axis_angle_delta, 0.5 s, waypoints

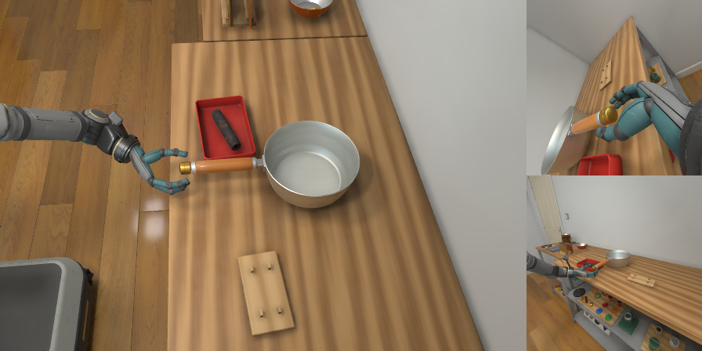R 657 7 74, 100 0 0, 0 -92 -40, 47, tips 13 9 104, 20 69 105, 6 69 106. Base. Camera 731 -594 868, 9 58 -81, 99 -11 4

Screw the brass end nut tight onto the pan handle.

position: 0.0 0.1 0.0; rotation: -1.00 0.00 0.01 68.5; gripper: 4.7; thumb: 0.0 0.0 0.0; middle: 0.0 0.0 0.0
base: 0.0 0.0 0.0
